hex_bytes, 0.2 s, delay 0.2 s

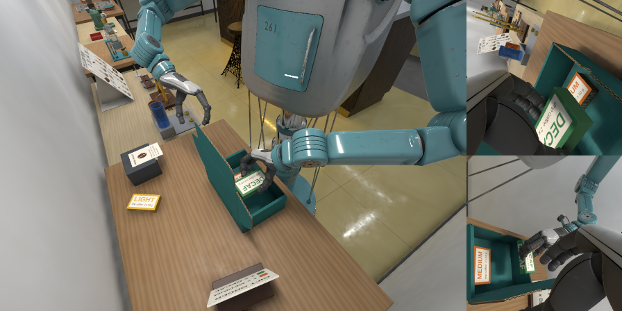R -147 382 494, 2 90 -45, 94 -16 -29, 67, tips 15 6 125, 21 88 126, 4 88 126. L 21 509 355, -38 90 -22, 50 0 -86, 53, tips 16 -11 124, 21 -79 125, 4 -79 125. Base. Camera 631, -6 74 67, 100 7 0

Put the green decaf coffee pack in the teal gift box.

8008008008008008004DB8008008008008008008008008008008008008008008009A7800800800800800800800800800800800800
